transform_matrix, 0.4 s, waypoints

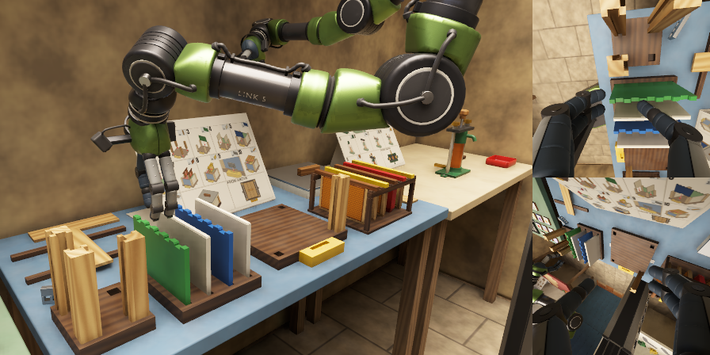R 657 -236 369, -27 50 -82, -14 -86 -48, 75, tips 0 -46 146, 12 46 147, -12 46 147. L 538 342 213, -5 0 -100, 86 -52 -5, 43, tips 0 31 145, 12 -30 147, -12 -30 147. Base. Camera 114 828 455, 40 -87 -29, -90 -43 3
right matrix: 0.953 -0.137 -0.269 0.657 0.017 -0.865 0.502 -0.236 -0.302 -0.483 -0.822 0.369; gripper: 0.075; thumb: 0.000 -0.046 0.146; index: 0.012 0.046 0.147; middle: -0.012 0.046 0.147
left matrix: 0.515 0.856 -0.054 0.538 0.857 -0.515 0.001 0.342 -0.027 -0.047 -0.999 0.213; gripper: 0.043; thumb: 0.000 0.031 0.145; index: 0.012 -0.030 0.147; middle: -0.012 -0.030 0.147
base: 0.000 0.000 0.000

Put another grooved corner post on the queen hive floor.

right matrix: 0.953 -0.137 -0.270 0.657 0.017 -0.865 0.501 -0.236 -0.302 -0.483 -0.822 0.369; thumb: 0.000 -0.047 0.146
left matrix: 0.373 0.927 -0.032 0.553 0.928 -0.373 0.008 0.388 -0.004 -0.033 -0.999 0.204; index: 0.012 -0.029 0.147; middle: -0.012 -0.029 0.146
